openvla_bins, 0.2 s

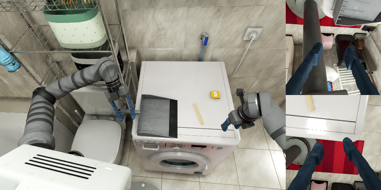R 392 139 796, 7 44 90, 98 -19 2, 40. L -76 104 856, 31 87 39, 94 -21 -27, 45. Camera 923, -9 -57 -82

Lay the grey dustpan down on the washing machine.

done
